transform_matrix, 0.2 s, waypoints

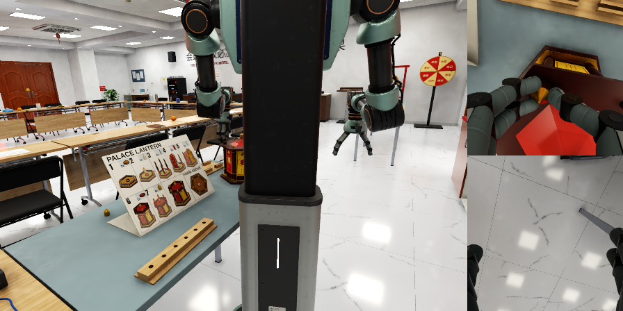R 454 -320 922, 0 0 -100, 0 100 0, 126, tips 0 -75 146, 12 74 147, -12 74 147. L 533 284 956, -7 2 -100, 96 -26 -8, 6, tips 0 11 142, 12 -12 144, -12 -14 145. Base. Camera -754 -2 1249, 94 18 -28, 18 -98 -3
right matrix: -1.000 0.000 -0.004 0.454 0.000 1.000 0.001 -0.320 0.004 0.001 -1.000 0.922; gripper: 0.126; thumb: 0.000 -0.075 0.146; index: 0.012 0.074 0.147; middle: -0.012 0.074 0.147
left matrix: 0.258 0.963 -0.075 0.533 0.966 -0.257 0.023 0.284 0.003 -0.078 -0.997 0.956; gripper: 0.006; thumb: 0.000 0.011 0.142; index: 0.012 -0.012 0.144; middle: -0.012 -0.014 0.145
base: 0.000 0.000 0.000

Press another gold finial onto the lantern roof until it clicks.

right matrix: -1.000 0.000 -0.003 0.453 0.000 1.000 0.001 -0.320 0.003 0.001 -1.000 0.923
left matrix: 0.258 0.964 -0.071 0.532 0.966 -0.257 0.023 0.283 0.004 -0.074 -0.997 0.959; gripper: 0.000; thumb: 0.000 -0.023 0.119; index: 0.012 0.017 0.128; middle: -0.012 0.017 0.129
